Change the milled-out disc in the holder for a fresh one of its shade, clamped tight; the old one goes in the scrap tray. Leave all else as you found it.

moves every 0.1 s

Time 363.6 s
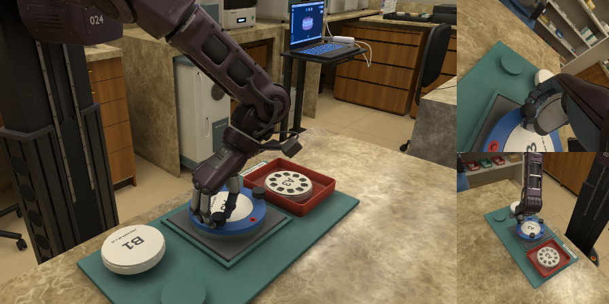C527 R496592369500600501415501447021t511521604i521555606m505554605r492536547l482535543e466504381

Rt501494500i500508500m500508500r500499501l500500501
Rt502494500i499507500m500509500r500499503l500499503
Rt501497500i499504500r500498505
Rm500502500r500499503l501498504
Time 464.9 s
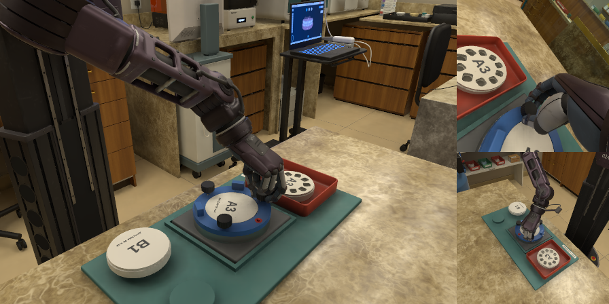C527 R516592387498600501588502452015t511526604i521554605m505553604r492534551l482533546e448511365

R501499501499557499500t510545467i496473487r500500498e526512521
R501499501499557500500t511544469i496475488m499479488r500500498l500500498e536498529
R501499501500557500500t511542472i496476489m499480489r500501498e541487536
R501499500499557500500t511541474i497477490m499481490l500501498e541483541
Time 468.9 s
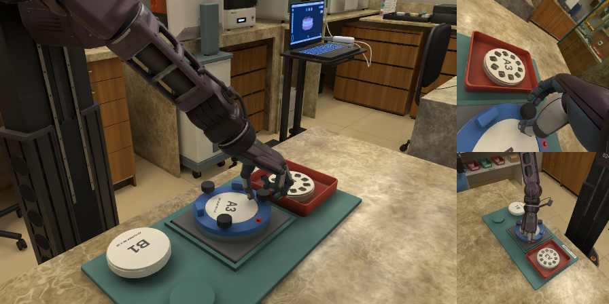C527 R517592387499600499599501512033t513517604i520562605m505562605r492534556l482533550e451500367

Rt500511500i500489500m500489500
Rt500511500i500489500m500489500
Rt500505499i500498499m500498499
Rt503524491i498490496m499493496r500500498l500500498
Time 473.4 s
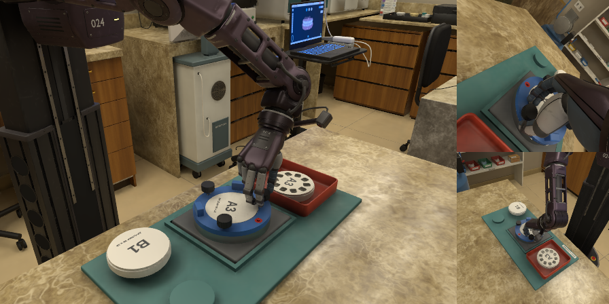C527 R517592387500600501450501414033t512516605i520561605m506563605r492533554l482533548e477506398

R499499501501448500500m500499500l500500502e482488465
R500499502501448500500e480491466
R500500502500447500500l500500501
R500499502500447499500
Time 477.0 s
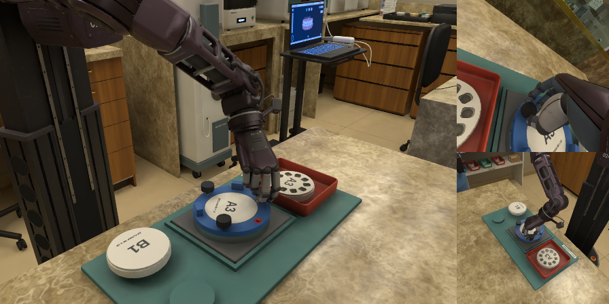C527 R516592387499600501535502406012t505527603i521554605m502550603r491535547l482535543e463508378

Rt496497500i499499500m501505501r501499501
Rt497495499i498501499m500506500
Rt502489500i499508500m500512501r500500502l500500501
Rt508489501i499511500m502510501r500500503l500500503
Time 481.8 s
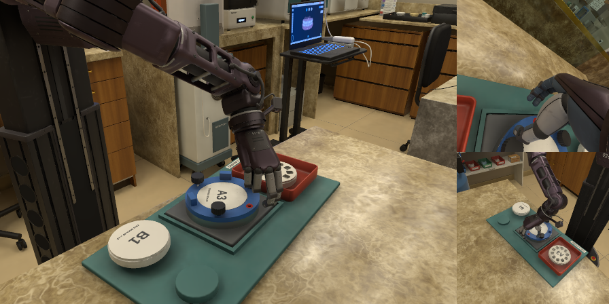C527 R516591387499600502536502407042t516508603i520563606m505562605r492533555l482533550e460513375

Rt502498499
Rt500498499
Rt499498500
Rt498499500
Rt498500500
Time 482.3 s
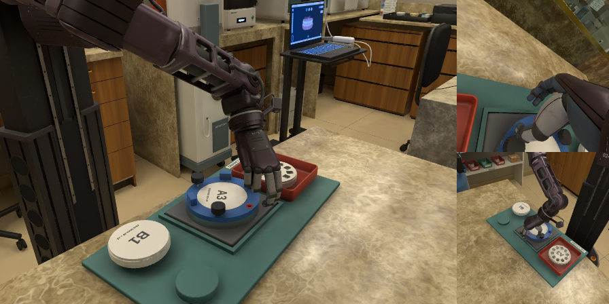C527 R516592387499600502536502407040t516511602i520563606m505562605r492533555l482533550e460513375

Rt498501500
Rt498502500
Rt498503501
Rt498504501
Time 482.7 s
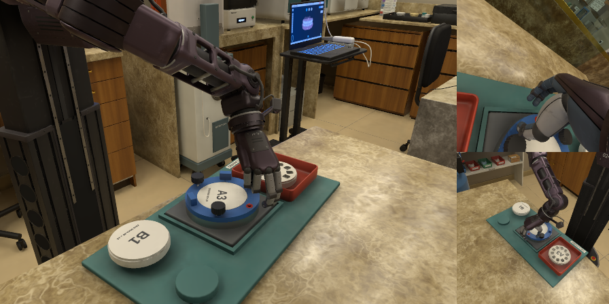C527 R516592387499600501536502407037t514513603i520563606m505562605r492533555l482533550e460513375

R500494500t499503502e503490501
R501487499500499500500e503481500
R499482502500496500500e501479498
R497480507500493500500
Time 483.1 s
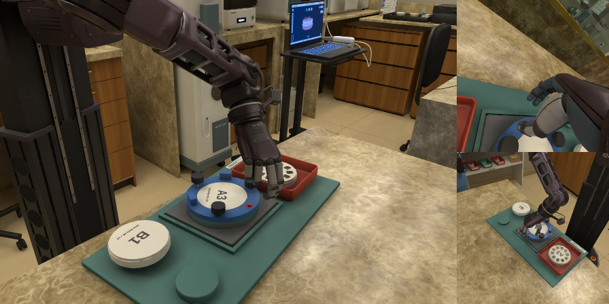C527 R516587387499600501540502408035t513516604i520563606m505562605r492533555l482533550e461507375

R494485513500490500500
R492493519500487500500
R491499521500487500500
R492500519500489500500
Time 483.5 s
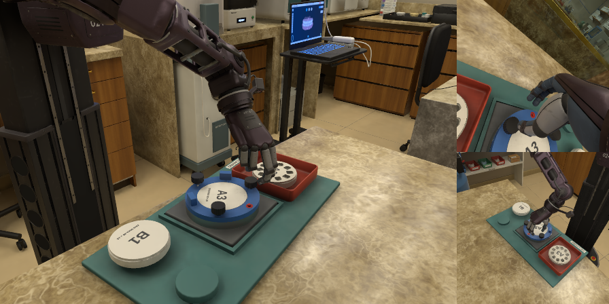C527 R513584394499600501555502417034t513516605i520563606m505562605r492533555l482533550e459504373

R494500515500492500500
R495500511500494500500
R497500507500496500500
hold
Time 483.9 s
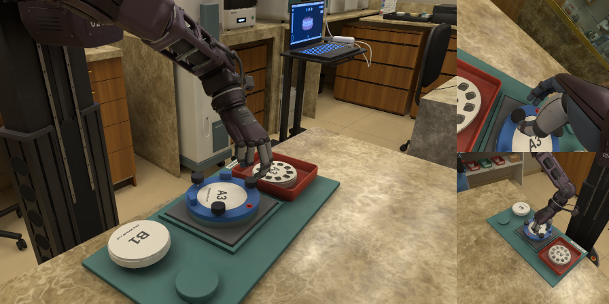C527 R512584398499600501562502421034t513516605i520563606m505562605r492533555l482533550e459504373

hold
R500508502t500498500i500502500m500503500
R500516502e505507505
R499518502e504511505
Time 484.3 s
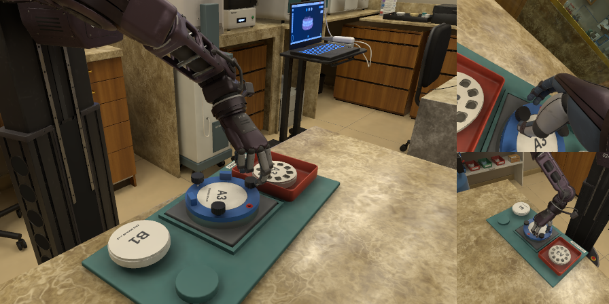C527 R512589398499600501562502421038t513514605i520564606m505565605r492533555l482533550e460506374

R499515502e502510503
R499509501
hold
hold
Rt500506500i500493500m500494500
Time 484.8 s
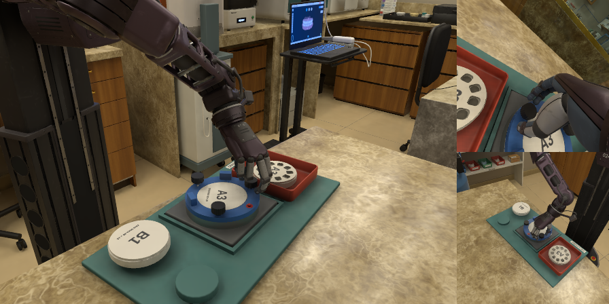C527 R512592398499600501561502421038t513514604i520565606m505565605r492533555l482533550e460508375

Rt500506499i500496499m500496499
Rt502524494i499488497m499489497r500501499l500500499
Rt500504500i500495500m500495500r500501500l500500501
Rt499496501
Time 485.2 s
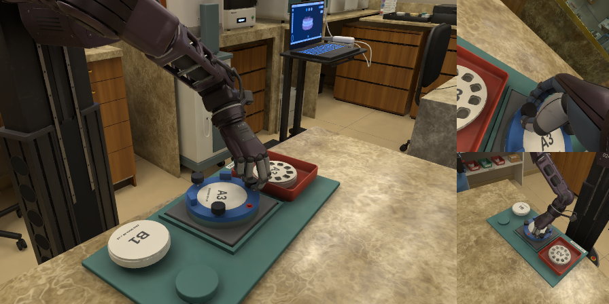C527 R511592399499600501562502421020t513524603i519556604m505556604r492534555l482533549e461508375

Ri500504501m500498502r500500501l500500501
Rt501510498i499496499m500496499
R500500501t503533487i498484494m499486493r500500498l501500498
Rt507547472i497474489m499479488
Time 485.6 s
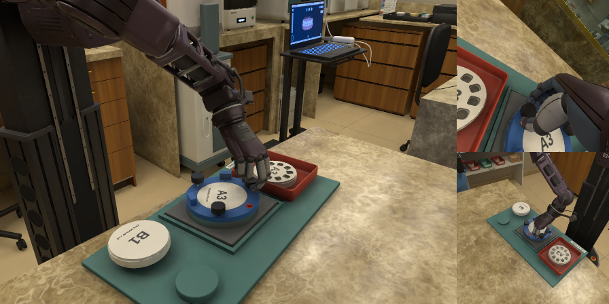C527 R511592398499600501562502421018t513523604i519554605m505553604r492534555l482533550e460508375

Rt508547467i497475488m499478487
Rt508546469i496475488m499478488r500500498l501500498
Rt507543473i496477490m499480489r500500498
Rt505538478i496480492m499482491r500500498l500500498
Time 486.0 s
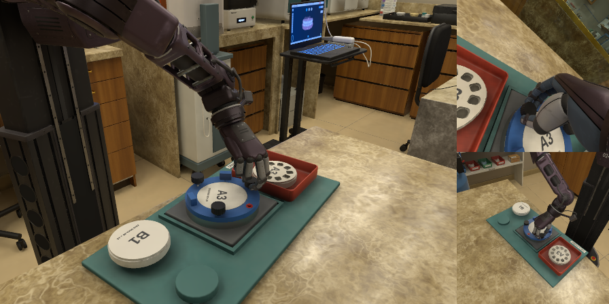C527 R511592398499600501561502421016t513525604i521553605m506553604r492534552l483533547e460509375

Rt504533484i496484494m499486494r500500498l500500498
Rt502526489i498487496m497490496r500500498l500500498
Rt501518494i499491498m497494498r500500498
R502500499499501500500t501513496i499494498m499496498r500500498l500501498
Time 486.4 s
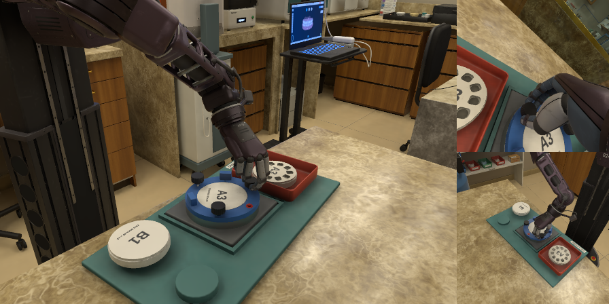C527 R511592398499600501561502421017t513524604i520554605m505553604r492534550l482533545e460508375

R503500497499502500500t501509498i499495499m500498500r500500498
R504500495500502500500t501509498i500497499r500501498
R505499494500503500500t502515496i500496499m500498499l500501499
R505500492500503500500t503522493i499494498m500495498
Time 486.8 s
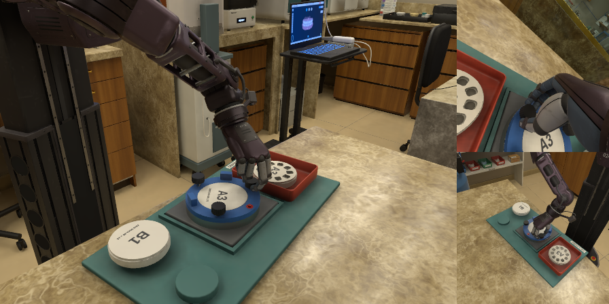C527 R512592397498600501559502419019t512520605i520551605m505551604r492535548l482534543e461509375

R506500491499503499500t503525492r499501499
R507500490499504499500t504528490m500495498l500501499
R508500488499504500500
R508500488500503500500t503527491m500497499r500501500
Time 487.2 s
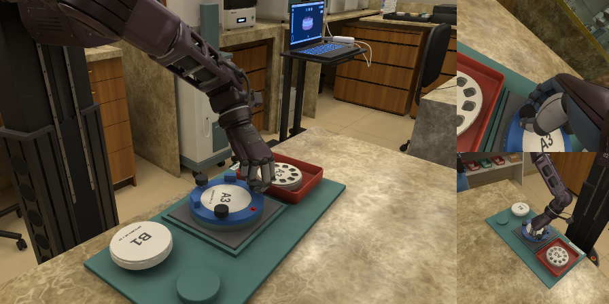C527 R514592395498600502555502417018t513520605i520551604m505550603r491535547l482535543e461509375

Rt503525492
Rt503524492r500501500
R501500498499501500500t503522493m500496498
R501500498t502521494i499496499m500497499
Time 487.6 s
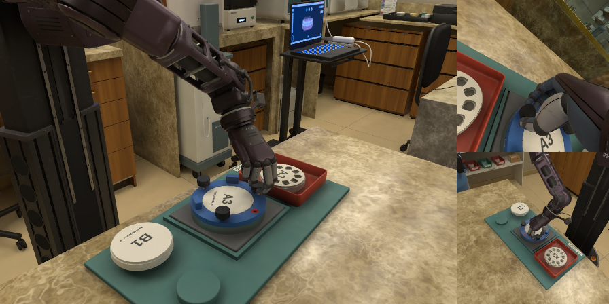C527 R515592394499600501554502416018t513521605i520552605m505550604r491536547l482535542e461509375

Rt502520494m500498499
R502500497t502519494i499497499
R503500496t503519495
R504500494499502500500t503520494
R505500492499503500500t504526491i500495498m500496498
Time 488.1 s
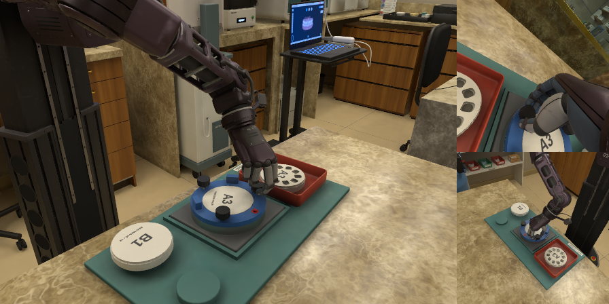C527 R515592393498600501553502415019t512519605i519551604m505550603r491536547l482535542e461509376

R506500490500503499500
R507500488500503499500t504528491
R508500488499504500500t504532488i499496499
R506500492499503500500i498493498m499494498
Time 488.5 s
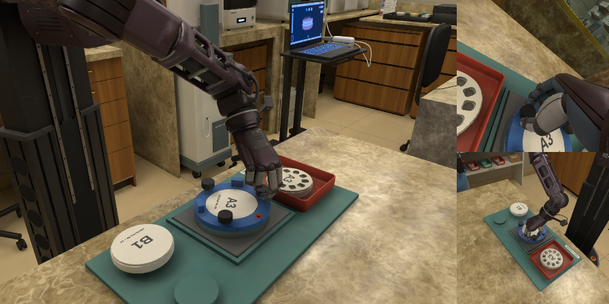C527 R517592390499600501550502413018t513521604i520552604m505551603r491536547l482535542e461510376

R505500494499503500500
R505500495t504528489i499491497m499492497
R504500495500502500500t505527490i499492497m500493497
R504500494500502499500t505525491i499494498m500495498
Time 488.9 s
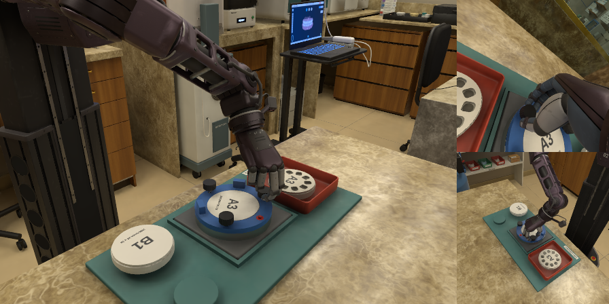C527 R518592389498600501548502412017t512520605i519551604m505550603r491536547l482535542e461510376

Rt505523493i499497499m501497499
Rt504522494i500498500m500499500
R504500496t504522494i500499500
R504500496t504522494m500500501
Rt505521494i500501500m500501500
Rt504515497
R502500499t501505499i500499500m500500499
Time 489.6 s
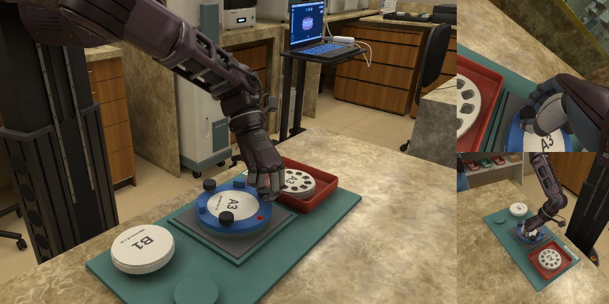C527 R518592388499600501547502412020t512518605i519551604m505550603r491536547l482535542e461510376

R500500501t500499500i500501500
R499500502t500497500i500503500m500503500
R499500503t500495500i500505500m500505501
Rt501492500i500511501m500512502r500498502l500499503e501497501
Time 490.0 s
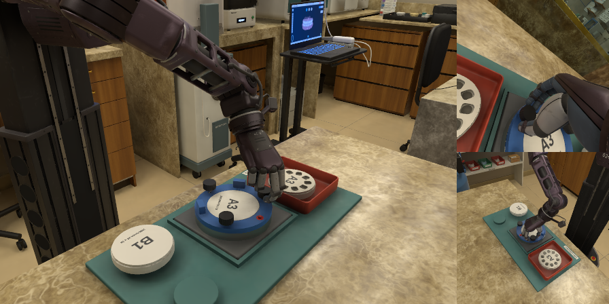C527 R518592388499600501547501412028t511514605i519555604m505554604r491536547l482535542e461510376

R499499503t501496500i500511501m500511502r500499502
Rt501500500m500509501r500498505l501498505
Rr500499503l500499502
Rl501498503
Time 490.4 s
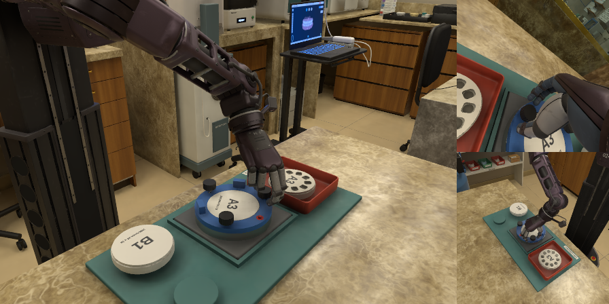C527 R518592389499600501547501412039t512513605i519564605m505565605r492534552l482532548e461509376

Rr500500502
hold
R499496502500497500500t500501500l500500501
R499490502500493500500r500500502
R497483501500486500500i501501500
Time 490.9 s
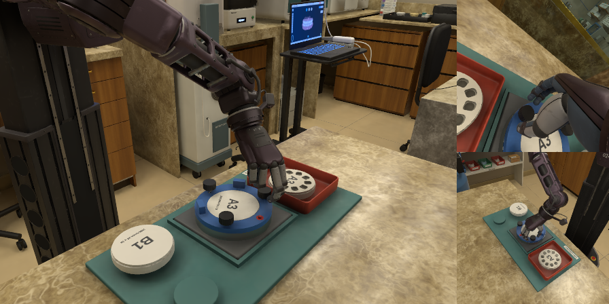C527 R517590389499600501553501415039t513513605i519564605m505565605r492534554l482532549e461508375

R494479502500479500500l500501501
R487482504500473500500r500500501
R479489506500468500500e468494475
R474495507500466500500
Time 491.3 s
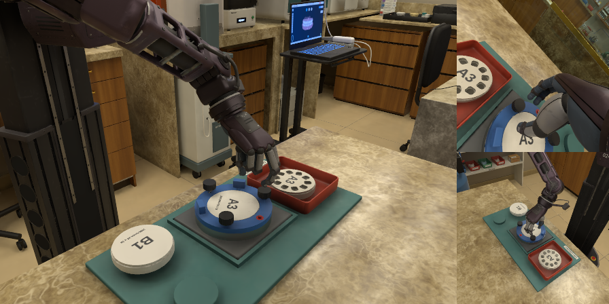C527 R511584390499600500583501444039t513513605i520565605m505565605r492534555l482533550e451503367

R472498507500465500500
R473499508500465500500e459508479
R476501507500465500500e460509481
R478502505500466500500e467505487
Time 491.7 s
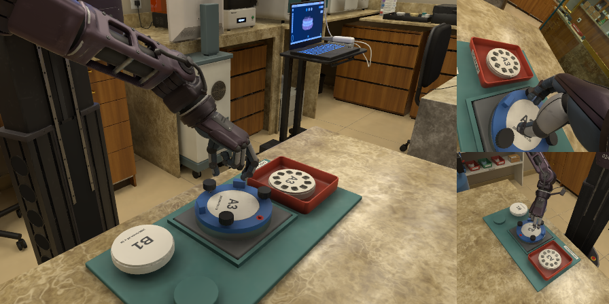C527 R500584393499600500600501491039t513513605i520565605m505565605r492534555l482533550e435504358

R481502506500468500500e475499491
R484501505500472500500e480501494
R486502504500477501500e483502495
R489501503500482500500e489500497
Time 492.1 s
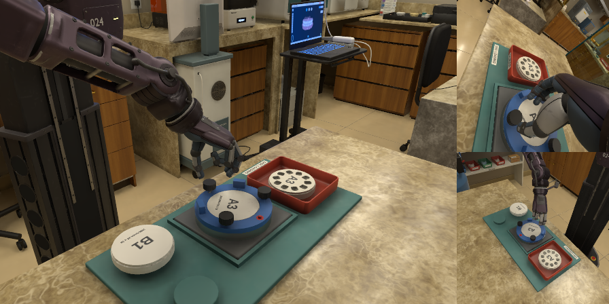C527 R494584394499600499596501528039t513513605i520565605m505565605r492534555l482533550e426505355

R492501503500486500500e493499498
R495500502500491500500e496499499
Re499500500
hold
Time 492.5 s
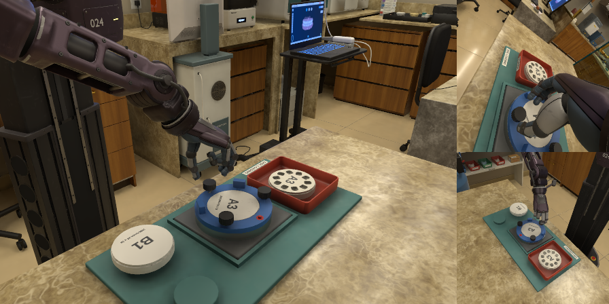C527 R492584395499600499592501539039t513513605i520565605m505565605r492534555l482533550e424505354

hold
hold
R499508502
R498515502
